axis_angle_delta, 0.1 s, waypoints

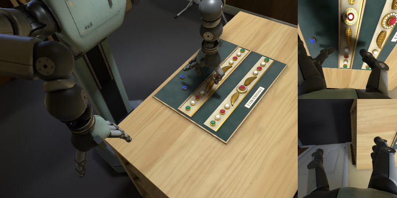R 511 -327 263, 0 0 -100, 0 100 0, 126, tips 0 -75 145, 23 74 147, 0 74 147, -23 74 147. L 490 199 94, 0 0 -100, 100 3 0, 66, tips 0 42 145, 23 -103 129, 0 -41 147, -23 -99 132. Base. Camera 849 -377 822, -51 36 -78, 71 69 -15

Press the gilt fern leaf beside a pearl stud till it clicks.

right position: 0.0 0.0 0.0; rotation: -0.14 -0.99 -0.04 0.1
left position: 0.0 -0.6 1.6; rotation: 0.07 0.31 0.95 0.4; gripper: 7.9; thumb: 0.0 0.8 0.0; index: 0.0 0.0 0.0; middle: 0.0 -0.8 0.0; ring: 0.0 -0.3 -0.3
base: 0.0 0.0 0.0
